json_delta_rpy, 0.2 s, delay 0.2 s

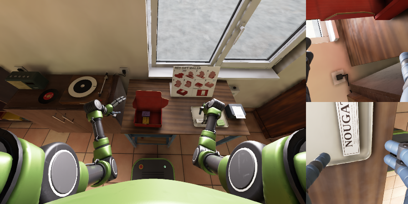R 484 -409 84, -22 -1 -97, -97 -2 22, 81, tips 0 -49 145, 12 48 147, -12 49 146. L 536 247 194, 62 -58 -53, -39 36 -85, 126, tips 0 75 145, 12 -74 147, -12 -74 147. Base. Head 0 58. Camera 103 -1 946, 53 0 -85, 0 -100 0

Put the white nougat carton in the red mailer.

{}
